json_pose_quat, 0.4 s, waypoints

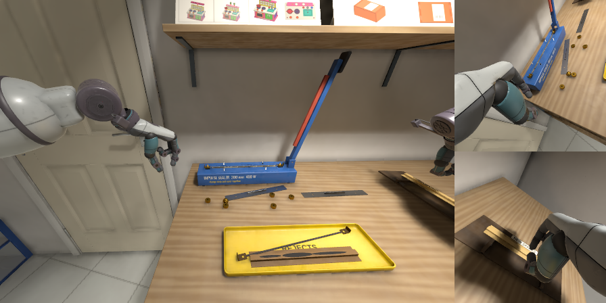R 920 -657 116, 0 -1 -100, 26 -97 1, 0, tips 24 44 133, 27 73 136, 9 54 93. L 654 337 180, 0 0 -100, -91 43 0, 14, tips 21 -34 153, 23 -83 154, 8 -54 93. Base. Head 14 26. Camera 265 22 449, 87 22 -44, 24 -97 0
{"right": {"position": [0.920, -0.657, 0.116], "rotation": [0.006, 0.991, 0.132, -0.002], "gripper": 0.000, "thumb": [0.024, 0.044, 0.133], "index": [0.027, 0.073, 0.136], "middle": [0.009, 0.054, 0.093]}, "left": {"position": [0.654, 0.337, 0.180], "rotation": [0.001, 0.536, -0.844, 0.001], "gripper": 0.014, "thumb": [0.021, -0.034, 0.153], "index": [0.023, -0.083, 0.154], "middle": [0.008, -0.054, 0.093]}, "base": [0.000, 0.000, 0.000], "head": [0.243, 0.453]}

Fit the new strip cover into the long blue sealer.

{"right": {"position": [0.930, -0.703, 0.058], "rotation": [0.012, 0.998, 0.058, -0.003]}, "left": {"thumb": [0.022, -0.035, 0.153]}}
